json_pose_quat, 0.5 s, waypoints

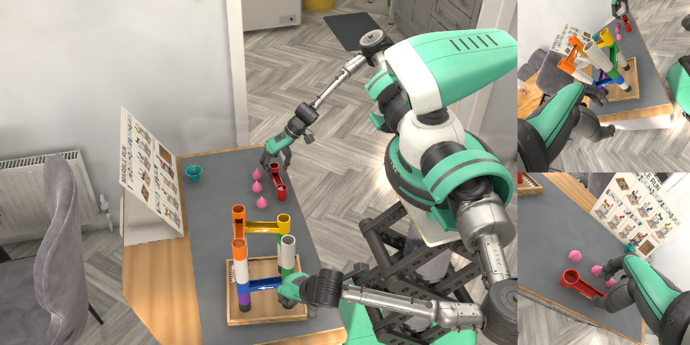R 376 -359 820, 0 0 -100, 100 1 0, 38, tips 15 20 124, 23 73 125, 6 74 125, -10 41 66, -21 39 59. L 454 284 935, 1 0 -100, -34 94 0, 46, tips 15 -16 124, 24 -77 125, 7 -77 125, -10 -40 66, -22 -39 60. Base. Camera 647 967 1942, -12 -76 -64, -98 19 -4
{"right": {"position": [0.376, -0.359, 0.820], "rotation": [0.002, 0.704, 0.710, 0.000], "gripper": 0.038, "thumb": [0.015, 0.020, 0.124], "index": [0.023, 0.073, 0.125], "middle": [0.006, 0.074, 0.125], "ring": [-0.010, 0.041, 0.066], "little": [-0.021, 0.039, 0.059]}, "left": {"position": [0.454, 0.284, 0.935], "rotation": [0.003, -0.174, 0.985, 0.001], "gripper": 0.046, "thumb": [0.015, -0.016, 0.124], "index": [0.024, -0.077, 0.125], "middle": [0.007, -0.077, 0.125], "ring": [-0.010, -0.040, 0.066], "little": [-0.022, -0.039, 0.060]}, "base": [0.000, 0.000, 0.000]}

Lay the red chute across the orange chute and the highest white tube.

{"right": {"position": [0.376, -0.355, 0.768], "rotation": [0.001, 0.707, 0.707, 0.004], "gripper": 0.035, "thumb": [0.015, 0.023, 0.124], "index": [0.023, 0.071, 0.125], "middle": [0.006, 0.071, 0.125]}, "left": {"position": [0.455, 0.284, 0.935], "rotation": [0.003, -0.174, 0.985, 0.002], "gripper": 0.047, "ring": [-0.010, -0.040, 0.065], "little": [-0.021, -0.039, 0.060]}}
